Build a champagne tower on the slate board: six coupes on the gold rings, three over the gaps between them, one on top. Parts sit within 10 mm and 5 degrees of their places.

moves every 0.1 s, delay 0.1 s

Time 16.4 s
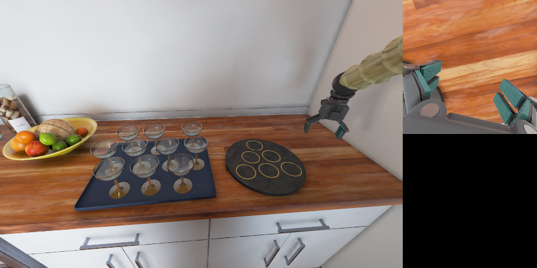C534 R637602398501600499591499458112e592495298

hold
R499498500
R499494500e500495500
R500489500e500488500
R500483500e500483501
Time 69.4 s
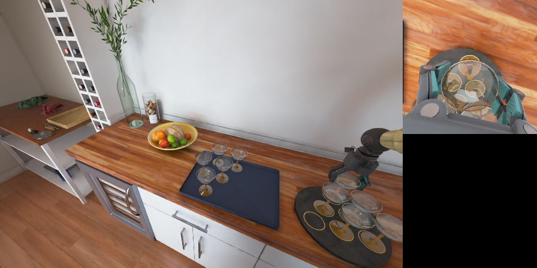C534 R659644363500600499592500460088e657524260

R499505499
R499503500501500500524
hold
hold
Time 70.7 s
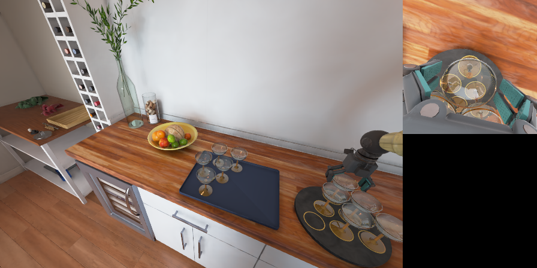C534 R659644363500600500592500460112e658525260

R485468507499501500500e492485499
R471471513499505500500e486483508
R459481519500510500500e480483519
R452491523500512500500e476485526
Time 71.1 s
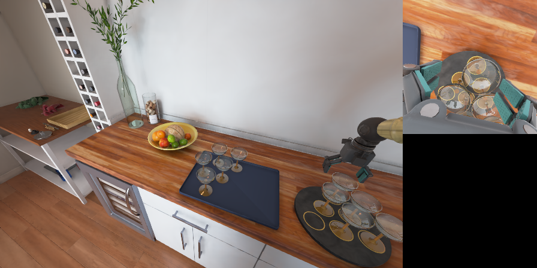C534 R647632369500600500588500453112e651517263

R451498523499512500500e474489530
R451500523500512500500e473491531
R451500523500512500500e472491530
R450500523500512501500e471492530
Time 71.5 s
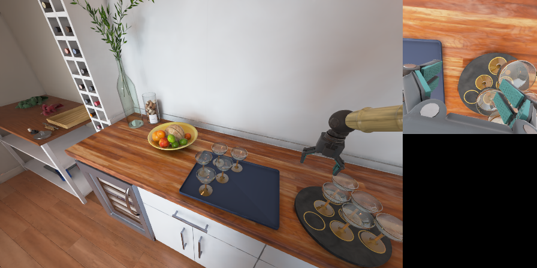C534 R626632379501600500578499437112e639512276

R450500523500513501500e470494530
R451500523500513500500e468495529
R452501523500512500500e468496528
R451501523500512501500e466497528
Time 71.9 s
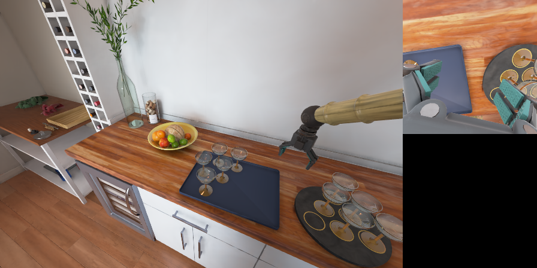C534 R608632388501600499566499425112e629510286

R450500523501512501500e466498527
R451501522501512500500e465499526
R452500522500512500500e464500525
R452500523500512500500e463502525
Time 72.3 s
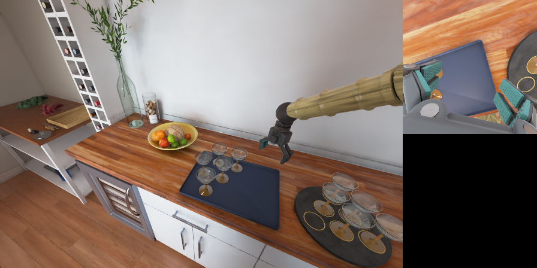C534 R586632398500600500551500414112e614509298

R451501523500512500500e463504523
R451501522500512501500
R453501522501511501500
R460503519501510500500
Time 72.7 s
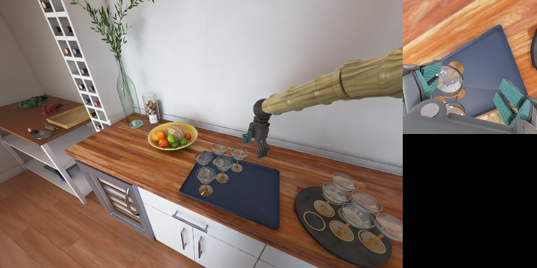C534 R565633408500600499534499406112e597511309

R468505515500508500500e475509515
R480507509e488509510
R491508505
R497506501
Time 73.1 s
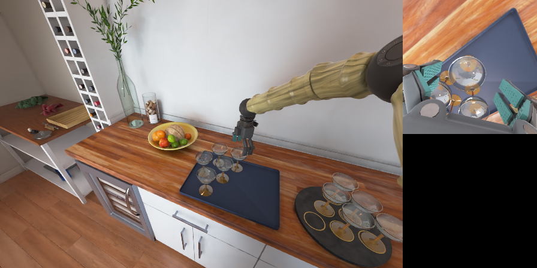C534 R553635413500600499525499403112e586514315

R499502500
hold
hold
hold
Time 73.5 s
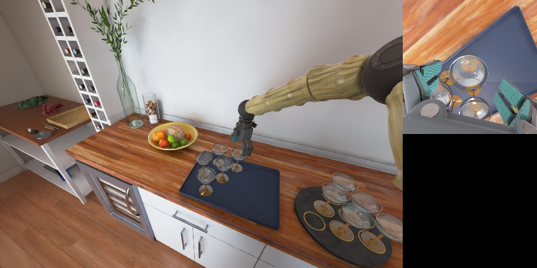C534 R553636414500600500525500403112e585515316

hold
hold
R501500500
hold
hold
